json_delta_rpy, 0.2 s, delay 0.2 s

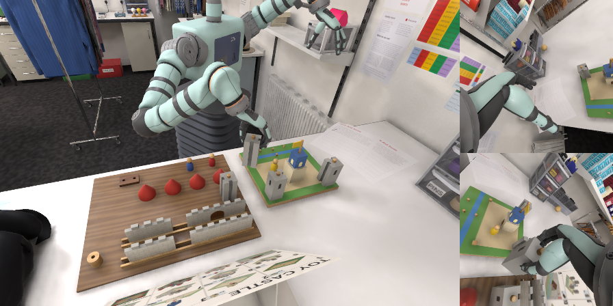R 431 -368 1164, -1 -1 -100, 94 35 -1, 40, tips 13 13 104, 18 65 105, 3 65 105. L 468 -6 1354, 0 0 -100, -100 0 0, 81, tips 13 10 103, 18 -89 104, 3 -90 105. Base. Camera 666 -845 1567, -42 64 -65, 82 58 4

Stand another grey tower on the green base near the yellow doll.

{"right": {"position": {"x": -10.9, "y": 33.0, "z": -15.8}, "rotation": {"roll": 0.1, "pitch": 0.2, "yaw": 8.2}, "grip": 0.31}, "left": {"position": {"x": -0.3, "y": 0.1, "z": 0.1}}}
